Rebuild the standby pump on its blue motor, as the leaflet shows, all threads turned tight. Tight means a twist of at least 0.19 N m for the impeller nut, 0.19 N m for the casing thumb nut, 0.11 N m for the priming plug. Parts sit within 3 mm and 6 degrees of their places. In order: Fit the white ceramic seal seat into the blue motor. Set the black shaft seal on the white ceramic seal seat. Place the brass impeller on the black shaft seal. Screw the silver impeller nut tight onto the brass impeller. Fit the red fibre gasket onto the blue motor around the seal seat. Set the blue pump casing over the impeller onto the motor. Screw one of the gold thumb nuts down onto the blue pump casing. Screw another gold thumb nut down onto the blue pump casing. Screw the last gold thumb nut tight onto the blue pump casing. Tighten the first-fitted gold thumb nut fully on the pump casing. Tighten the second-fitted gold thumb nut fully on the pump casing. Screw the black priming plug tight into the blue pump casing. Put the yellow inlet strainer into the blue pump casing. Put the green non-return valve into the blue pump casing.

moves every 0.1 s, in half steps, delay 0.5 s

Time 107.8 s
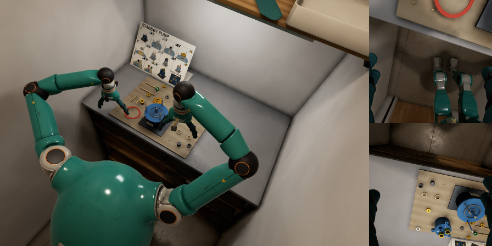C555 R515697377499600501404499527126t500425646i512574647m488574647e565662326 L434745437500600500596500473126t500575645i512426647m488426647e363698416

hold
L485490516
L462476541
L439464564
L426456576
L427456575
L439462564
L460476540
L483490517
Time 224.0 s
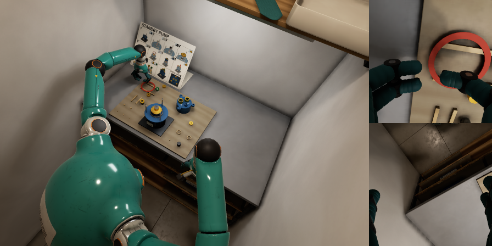C555 R532697323500600501451499587126t500425646i512574647m488574647e532662252 L460777520500600500591500458020t500519630i512482631m488482630e414703463

hold
Lt500496500i500504500m500504500
Lt500495500i500505500m500505500
Li500505500
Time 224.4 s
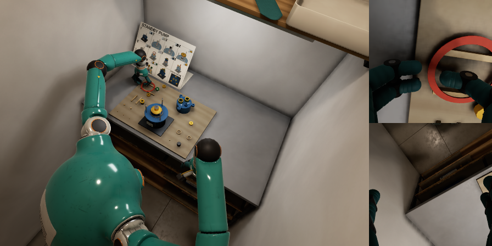C555 R532697323500600501451499587126t500425646i512574647m488574647e532662253 L460783520500600500591500458020t500519629i512482631m488482630e415704463

Lt500496500i500505500m500505500
Lt500497500i500505500m500505500
Lt500497500i500505500m500505500
Lt500497500i500505500m500505500
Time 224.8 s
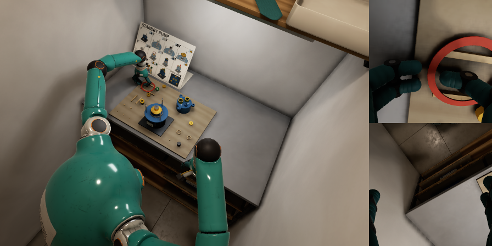C555 R532697323500600501451499587126t500425646i512574647m488574647e532662253 L460784520500600500591500458016t500517629i512484631m488484630e415705463

Lt500496500i500505500m500505500
Lt500501500i500501499m500502500
Lt500499498i500502498m500501498
L500498500t500498497m500502497
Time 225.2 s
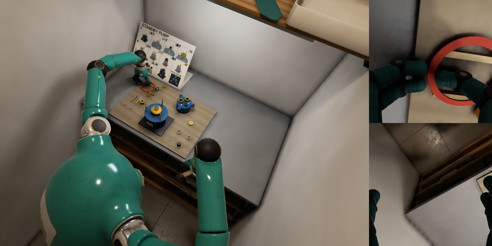C555 R532697323500600501451499587126t500425646i512574647m488574647e532662253 L460784520500600500591500458007t500513629i512489631m488489630e415705463

L500492500t500497498m500501498
L500484500t500497499i500503499m500502499
L500472500
L500466500
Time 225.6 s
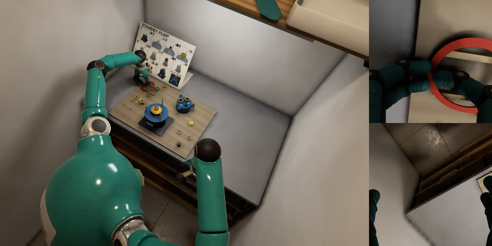C555 R532697323500600501451499587126t500425646i512574647m488574647e532662253 L460784520500600500591500458002t500511630i512493632m488492631e415704463

L500476500
hold
hold
hold
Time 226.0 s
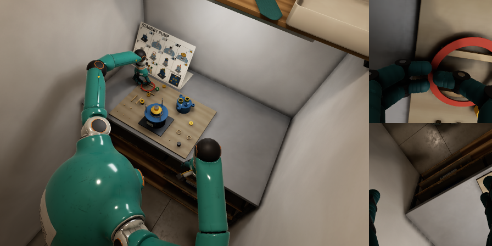C555 R532697323500600501451499587126t500425646i512574647m488574647e532662253 L460781520500600500591500458001t500511629i512493630m488492630e414703463

L492498504500500497500
L487496507501500496500
hold
hold
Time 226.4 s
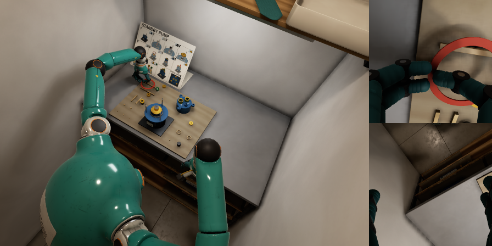C555 R532697323500600501451499587126t500425646i512574647m488574647e532662253 L460777520500600500591500458001t500511629i512493631m488492630e413703463

hold
hold
hold
L497510500
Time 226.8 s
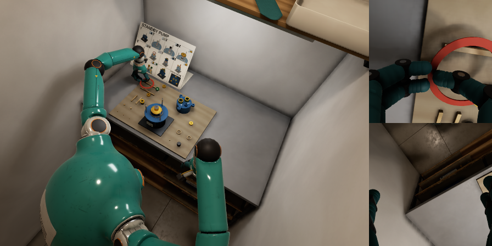C555 R532697323500600501451499587126t500425646i512574647m488574647e532662253 L458776521502600501591498458001t500511629i512493631m488492630e412702462

L497518500
L498522499
L500520500
L500518500
L500514500
L500508500
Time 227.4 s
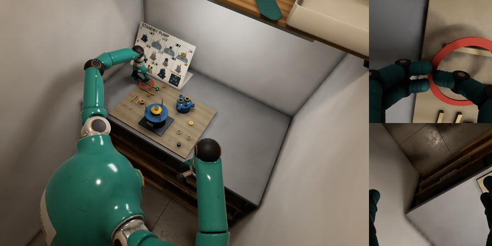C555 R532697323500600501451499587126t500425646i512574647m488574647e532662253 L458778521502600501591499458001t500511629i512493631m488492630e412703462

hold
hold
Li500502499
Lt500499500i500501500m500501500
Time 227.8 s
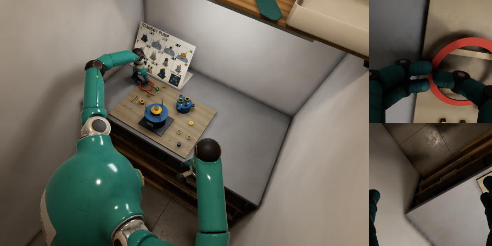C555 R532697323500600501451499587126t500425646i512574647m488574647e532662253 L458782521502600501591498458001t500511629i512493631m488492630e413704463

Lt500501500i500499500m500499500
Lt500502500i500498500m500497500
Lt500504500i500496500m500496500
Lt500505500i500495500m500495500
Lt500508500i500489500m500491500
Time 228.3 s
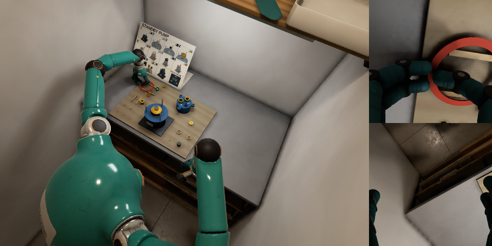C555 R532697323500600501451499587126t500425646i512574647m488574647e532662253 L458783521502600501591498458001t500511629i512493631m488492630e413704463

Lt500505500i500491500
hold
Lt500501500
hold
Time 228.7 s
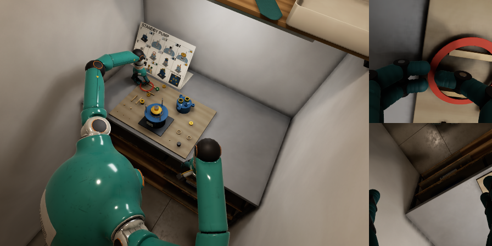C555 R532697323500600501451499587126t500425646i512574647m488574647e532662253 L458783521502600501591498458008t500515629i512490631m488489630e413704463

hold
hold
L500492500
L500480500
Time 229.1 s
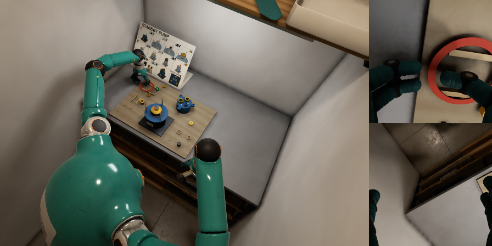C555 R532697323500600501451499587126t500425646i512574647m488574647e532662253 L458783521502600501591498458022t500520629i512481631m488481630e413704463

L500472500
L500472500
L500482500498500499500
hold
L500500500
hold
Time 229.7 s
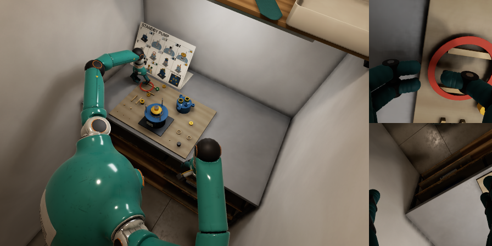C555 R532697323500600501451499587126t500425646i512574647m488574647e532662253 L458779521502600501591498458022t500520629i512481631m488481630e412703462

hold
Lt500506506i500494506m500493506
L500500500t500523516i500477515m500477515
Lt500539517i500457517m500457517
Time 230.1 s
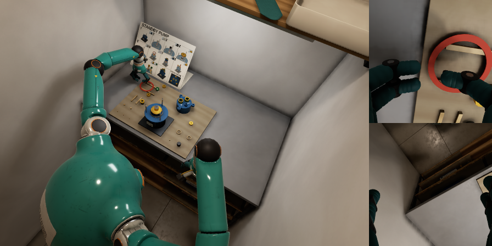C555 R532697323500600501451499587126t500425646i512574647m488574647e532662253 L458777521503600500591498458022t500520629i512481631m488481630e412702462

Lt500543510i500453509m500453509
Lt500533501
Lt500519498i500484498m500484498
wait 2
L509492495503546500500t500496500i500504500m500505500
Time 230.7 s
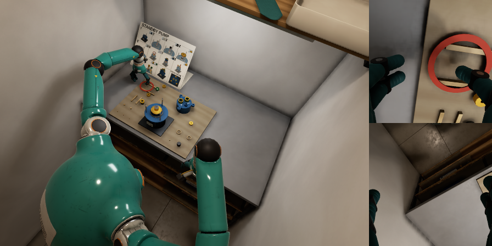C555 R532697323500600501451499587126t500425646i512574647m488574647e532662253 L458777521503600500591498458096t500556648i512442649m488442649e412702462

L519484489504592501500t500488500i500512500m500512500
L523482488503610503500m500512500
L524482489503612503500i500503500m500503500
L523482490503612503500t500499500i500500501m500501500
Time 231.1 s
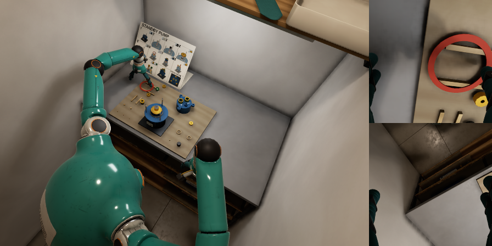C555 R532697323500600501451499587126t500425646i512574647m488574647e532662253 L458777521503600500591498458126t500575646i512426647m488426647e412702462

L522482489503612503500t500503500i500502500m500502500e510492500
L523482488502612501500t500499499i500503499
L522482489502604501500t500497500
L512490494502566501500t500498500i500498500m500499500
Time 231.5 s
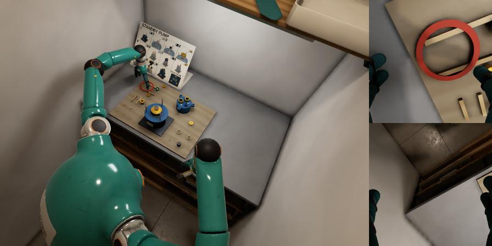C555 R532697323500600501451499587126t500425646i512574647m488574647e532662253 L463773518502600501539500408108t500563646i512437647m488438647e413702462

Lt500496501i500502501m500503501
Lt500499500i500502500m500501500
Lt500498500m500502500
Lt500498500i500502500m500502500
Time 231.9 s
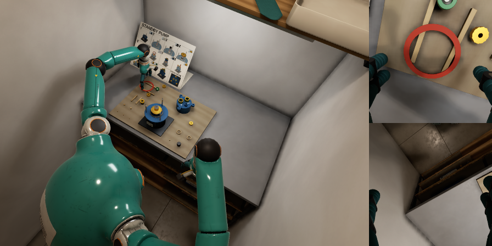C555 R532697323500600501451499587126t500425646i512574647m488574647e532662253 L467769516501600501460501408106t500563646i512439647m488440647e414701462

Lt500501501i500499501m500499501
Lt500504501i500494501m500493501
Lt500511500i500488500m500488500
Lt500511500i500492500m500492500
Li500492499m500492499
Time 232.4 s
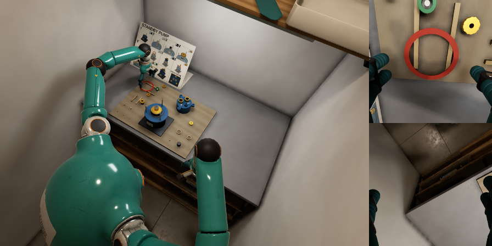C555 R532697323500600501451499587126t500425646i512574647m488574647e532662253 L468769516501600501451501413102t500560646i512441647m488441647e415701463

Lm500495499
Lt500503499
hold
L500500500500498500500t500498499i500504500m500504500
L497502500499482502500t500489500i500512500m500512500
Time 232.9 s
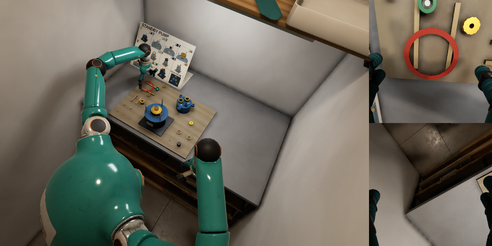C555 R532697323500600501451499587126t500425646i512574647m488574647e532662252 L468769516501600501451501413123t500571647i512430647m488431648e415701463

L493502502499464502500t500489500
L491502505500456500500t500490499i500510499m500510499
L491502505498456499500t500493499i500511499m500510499
L492502504498456499500t500494500i500511500m500511500
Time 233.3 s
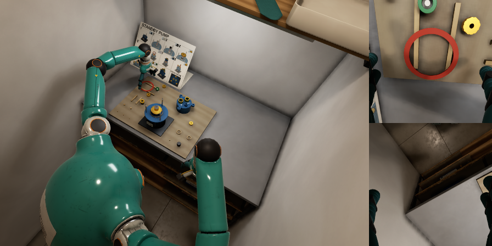C555 R532697323500600501451499587126t500425646i512574647m488574647e532662252 L468769516501600501451501413126t500574646i512426647m488427647e415701463

L492502504500456500500t500495500i500512500m500512500
L489502504500456500500t500494500i500513497m500512498
L489504504500454500500t500493499i500512493m500512493
L491504505500454500500t500492500i500513488m500513488
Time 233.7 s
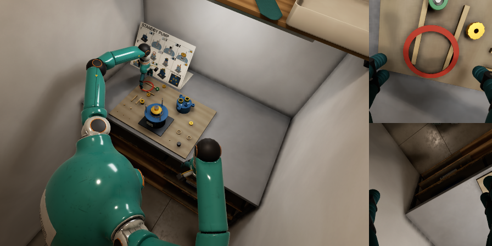C555 R532697323500600501451499587126t500425646i512574647m488574647e532662253 L466769517500600501475501403104t500561646i512440647m488440647e414701463

L492502504500456500500t500491499i500512487m500512486
L492502504498456499500t500491495i500511490m500511490
L489502504498456499500t500490491i500510495m500510495
L489502504499456502500t500490488i500509499m500510499
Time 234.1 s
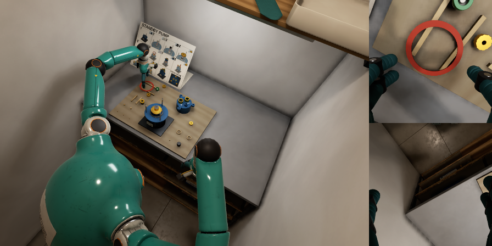C555 R532697323500600501451499587126t500425646i512574647m488574647e532662253 L464770517500600501508501400082t500554646i512456645m488455646e413701462

L492502504499456502500t500488489i500505500m500507500
L492504504500456500500t500490492i500505500m500505500
L491504505500456500500t500492496i500505500m500505500
L491502505500456500500t500494499
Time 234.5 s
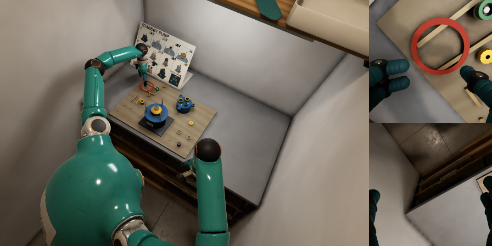C555 R532697323500600501451499587126t500425646i512574647m488574647e532662252 L463770518501600500540500408055t500543643i512471631m488471631e413702462

L492502504500456500500t500495500
L492502504500454500500t500497500i500500499m500500499
L492504504499458502500t500496499i500501499m500501499
L493502502500474500500t500497500i500501500m500499500e502496501
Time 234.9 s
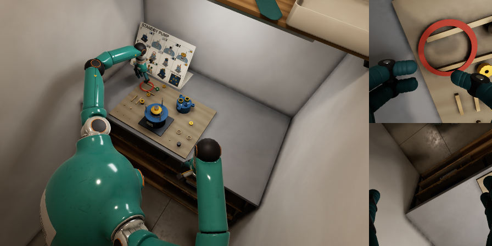C555 R532697323500600501451499587126t500425646i512574647m488574647e532662253 L460771519500600500568500427034t500529630i512478631m488479631e412702462

Lt500499500m500501500
Lt500498499i500502499m500502499
L500500500t500499500i500501500m500501500
L500504500t500497500i500499500m500499500
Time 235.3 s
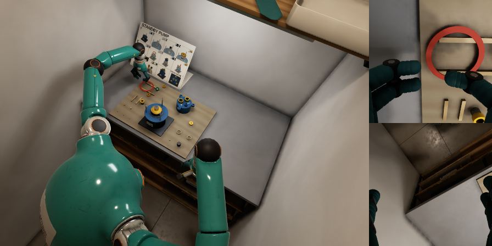C555 R532697323500600501451499587126t500425646i512574647m488574647e532662252 L458771520500600500588500453025t500524629i512481630m488482630e412702462

L500522500t500498500i500501500m500501500
L498540499t500498501i500499501m500499501
L500546500
L500540500
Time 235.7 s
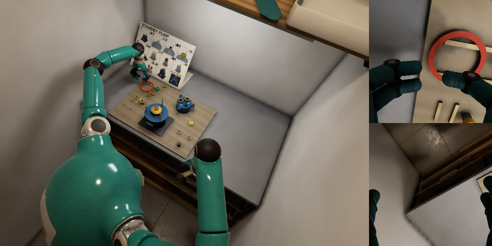C555 R532697323500600501451499587126t500425646i512574647m488574647e532662253 L458772520500600500592500460021t500521629i512483630m488483630e412701462

L500532500
L500524500
hold
L500504500
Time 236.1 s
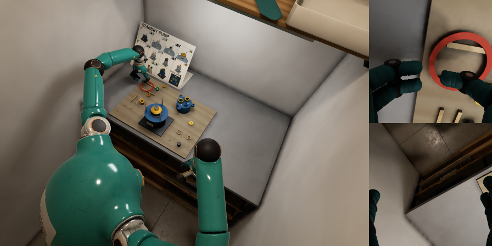C555 R532697323500600501451499587126t500425646i512574647m488574647e532662253 L458778520500600500591500459019t500519630i512483631m488482630e412703462

hold
Lt500495500i500505500m500505500
hold
Li500505500m500505500
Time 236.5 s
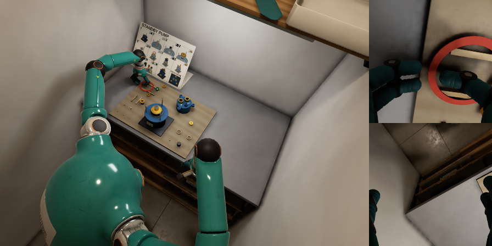C555 R532697323500600501451499587126t500425646i512574647m488574647e532662253 L458784520500600500591500459019t500519630i512482631m488482631e413705463

Lt500496500i500505500m500505500
Li500505500m500505500
Lt500497500i500505500m500505500
Lt500496500i500505500m500505500
Lt500501500i500505500m500505500
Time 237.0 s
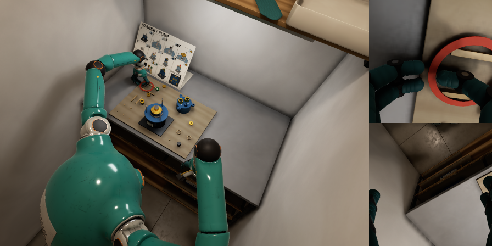C555 R532697323500600501451499587126t500425646i512574647m488574647e532662253 L458784520500600501591500459011t500514630i512487631m488486631e413705463

Lt500499499i500502499m500501499
Lt500497497i500503497m500502497
L500496500i500501497m500501498
L500488500t500495498i500503498m500503499
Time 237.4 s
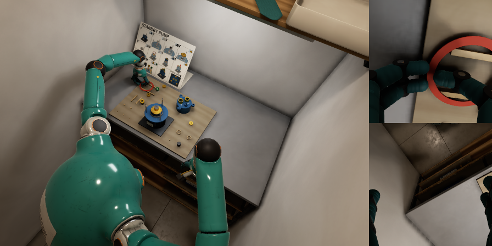C555 R532697323500600501451499587126t500425646i512574647m488574647e532662253 L458784520500600501591500459002t500511630i512492631m488492631e413705463

L500476500t500496499
L500466500
L500470500t500497498
hold
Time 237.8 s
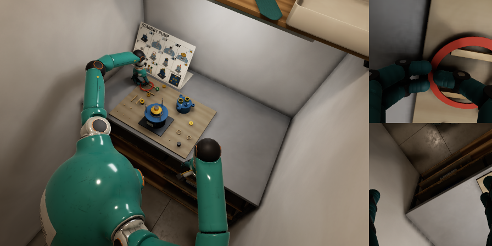C555 R532697323500600501451499587126t500425646i512574647m488574647e532662253 L458783520500600501591500459001t500511629i512493631m488492630e413704463

L500498500
hold
hold
L503496503495500496500
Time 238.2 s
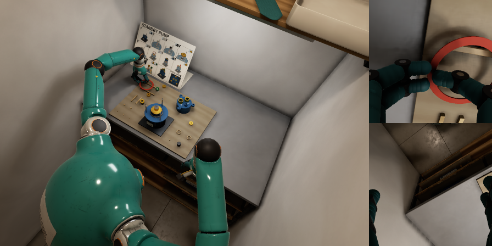C555 R532697323500600501451499587126t500425646i512574647m488574647e532662253 L458778520500600501591500460001t500511630i512493631m488492631e412703462

L506494505492500494500
L503496505
hold
hold
hold
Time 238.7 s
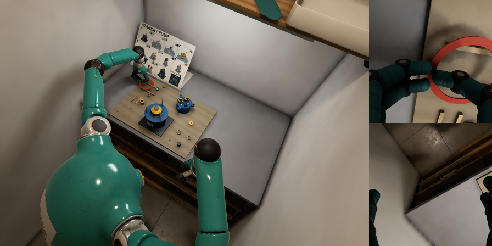C555 R532697323500600501451499587126t500425646i512574647m488574647e532662253 L458777520500600501591500460001t500511630i512493631m488492631e412703462

L500510503
L501518506
L500522503
L502518501
L500516500
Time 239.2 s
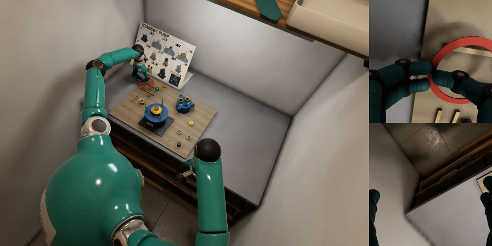C555 R532697323500600501451499587126t500425646i512574647m488574647e532662253 L459776521503600497591496460001t500511630i512493631m488492631e414704463

L500514500
L500510500
hold
hold
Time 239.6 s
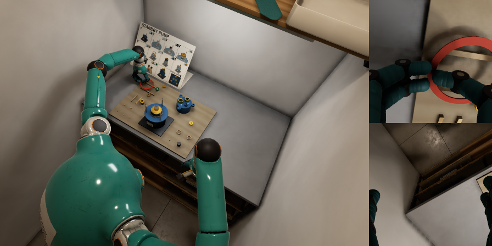C555 R532697323500600501451499587126t500425646i512574647m488574647e532662253 L459780522503600497591496460001t500511630i512493631m488492631e415705463

hold
Lt500498499i500501499m500502499
Lt500500501i500501500m500501500
Lt500502500i500498500m500498500
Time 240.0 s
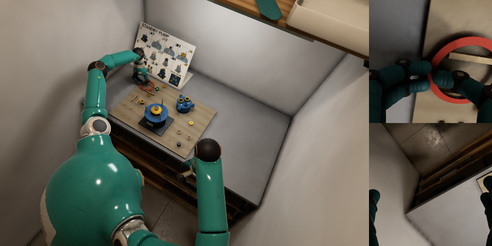C555 R532697323500600501451499587126t500425646i512574647m488574647e532662253 L459783522503600497591496460001t500511630i512493631m488492631e415706463

Lt500503500i500497500m500497500
Lt500505500i500495500m500495500
Lt500508500i500490500m500490500
Li500491500m500491500
Li500493500
hold
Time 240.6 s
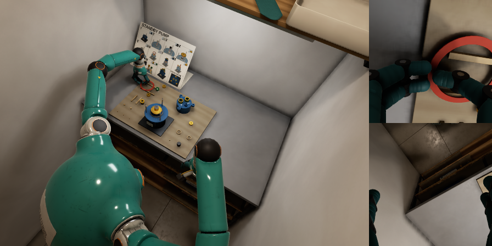C555 R532697323500600501451499587126t500425646i512574647m488574647e532662253 L459782522503600497591496460002t500512630i512492631m488492631e415706463

hold
hold
hold
L500494500
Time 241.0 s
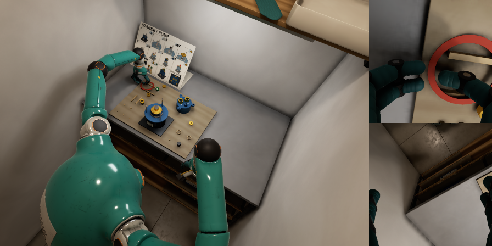C555 R532697323500600501451499587126t500425646i512574647m488574647e532662253 L459782522503600497591496460019t500519630i512483631m488483631e415706463

L500486500
L500476500
L500470500
L498476499
L500488500
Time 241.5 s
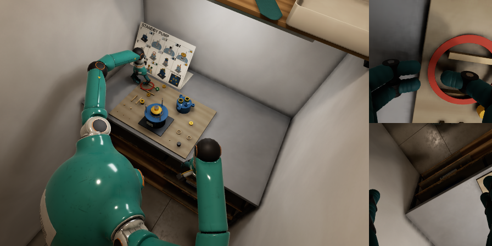C555 R532697323500600501451499587126t500425646i512574647m488574647e532662253 L459782522503600497591496460022t500520630i512481631m488481631e415706463

hold
hold
hold
Lt500502502i500498502m500498502
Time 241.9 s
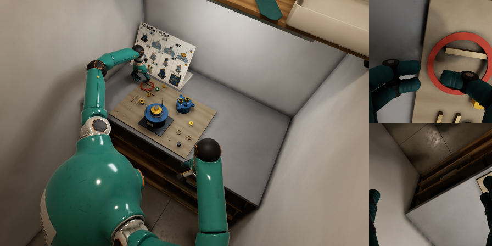C555 R532697323500600501451499587126t500425646i512574647m488574647e532662253 L459777522503600497591496460022t500520630i512481631m488481631e414704463

Lt500513511i500487511m500487511
Lt500533517i500466517m500467517
Lt500544514i500457514m500457514
Lt500538505i500462505m500462505
hold
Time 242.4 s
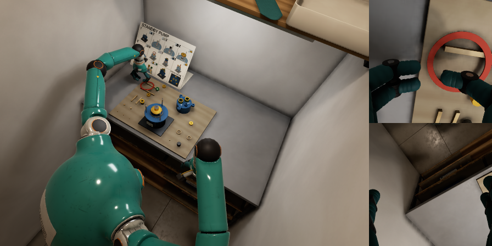C555 R532697323500600501451499587126t500425646i512574647m488574647e532662253 L459776522503600497591496460022t500520630i512481631m488481631e414704463

Lt500512498i500487498m500487498
hold
Lm500496499
L501498498502510501500t500495500i500505500m500505500
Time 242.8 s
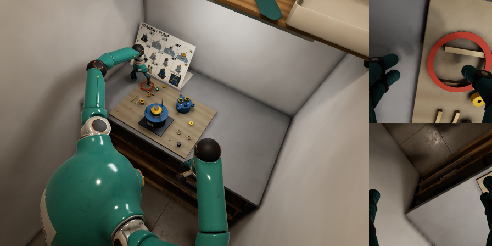C555 R532697323500600501451499587126t500425646i512574647m488574647e532662253 L459776522503600497591496460106t500563648i512439649m488439649e414704463

L509492495503550500500t500488500i500512500m500512500e504490498
L520484491504590498500
L524482489506608499500t500495500i500500499m500500499
L522482489506612499500t500499500i500500501m500501500
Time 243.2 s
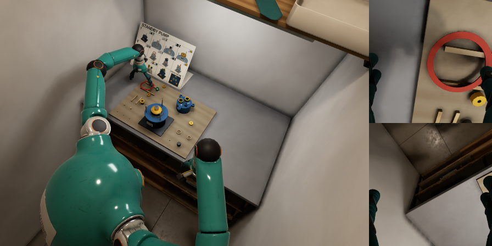C555 R532697323500600501451499587126t500425646i512574647m488574647e532662253 L459776522503600497591496460126t500575646i512426647m488426647e414704463

L522484489504612501500t500502500i500504500m500503500
L524482489504612501500t500499499i500504500
L524482489504612501500t500497499i500503499
L520484491503602500500t500499500i500499500m500501500
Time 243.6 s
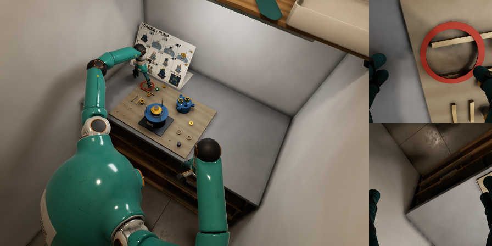C555 R532697323500600501451499587126t500425646i512574647m488574647e532663253 L462774520502600499557498418109t500563646i512437647m488437647e415703463

L512492494502562501500t500496501i500502501m500503501
L504498498t500501500i500501500m500501500
L500500500500502500500t500497500i500504500m500503500
Lt500500499i500501499m500499499
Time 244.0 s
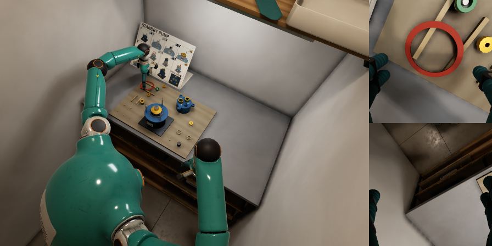C555 R532697323500600501451499587126t500425646i512574647m488574647e532663253 L467770518501600500487500401107t500563646i512439647m488439647e416702463

Lt500497500i500501500m500501500
L500500500t500501500i500497500m500498500
Lt500504500i500495500m500496500
Lt500507500i500491500m500494500
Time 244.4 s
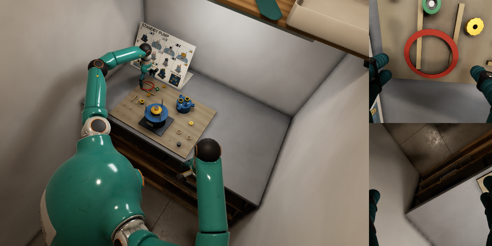C555 R532697323500600501451499587126t500425646i512574647m488574647e532663253 L469769517500600501451501413103t500561646i512441647m488442647e416702463

Lt500510500i500490500m500493501
Lt500511500i500494500m500491500
Lt500507500i500493499
Lm500495499
Lt500502500i500496500m500496500
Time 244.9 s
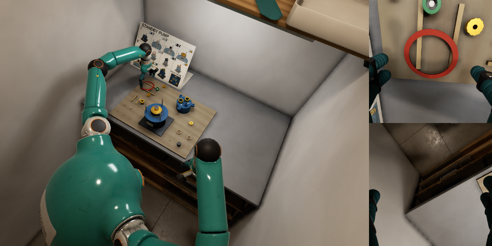C555 R532697323500600501451499587126t500425646i512574647m488574647e532663253 L469769517500600501452501412106t500562646i512438647m488439647e416702463

Li500499500
L500500500500494500500t500495500i500507501m500505500
L496502502500476500500t500488500i500513500m500512500
L492502501500458500500i500512500
